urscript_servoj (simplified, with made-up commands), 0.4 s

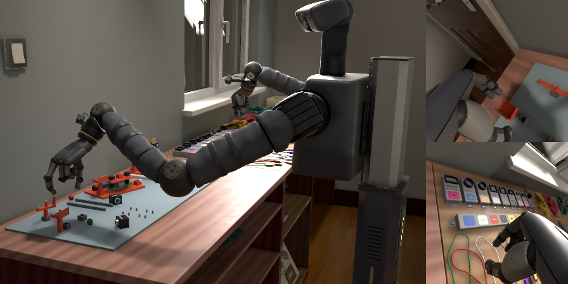R joints 64 66 -45 93 47 -92 49, 572 -499 210, -4 -8 -100, 81 -59 1, 13, tips 15 27 124, 15 66 126, 7 44 74, -10 40 66, -22 39 60. L joints 54 30 -25 74 3 -105 68, 652 427 130, 3 1 -100, -36 -93 -3, 55, tips 15 -14 125, 24 -83 126, 6 -85 126, -10 -40 66, -21 -39 59. Torso joints 608. Base. Camera -346 1424 551, 47 -86 -21, -88 -48 2
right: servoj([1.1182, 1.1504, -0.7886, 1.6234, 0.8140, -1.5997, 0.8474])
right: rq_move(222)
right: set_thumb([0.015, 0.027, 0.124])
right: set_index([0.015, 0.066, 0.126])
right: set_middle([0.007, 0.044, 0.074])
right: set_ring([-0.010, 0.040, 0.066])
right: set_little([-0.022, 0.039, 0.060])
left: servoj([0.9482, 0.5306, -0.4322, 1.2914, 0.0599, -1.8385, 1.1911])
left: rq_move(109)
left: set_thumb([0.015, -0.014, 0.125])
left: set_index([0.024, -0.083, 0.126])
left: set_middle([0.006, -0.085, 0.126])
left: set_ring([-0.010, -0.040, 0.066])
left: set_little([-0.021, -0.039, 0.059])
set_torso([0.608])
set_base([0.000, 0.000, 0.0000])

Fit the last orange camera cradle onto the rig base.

right: servoj([1.1196, 1.1501, -0.7885, 1.6237, 0.8136, -1.6012, 0.8470])
right: rq_move(223)
right: set_middle([0.006, 0.044, 0.074])
right: set_little([-0.021, 0.039, 0.060])
left: servoj([0.7732, 0.7370, -0.3642, 1.4876, 0.3962, -1.5159, 0.7442])
left: rq_move(197)
left: set_thumb([0.015, -0.030, 0.125])
left: set_index([0.024, -0.063, 0.126])
left: set_middle([0.006, -0.065, 0.126])
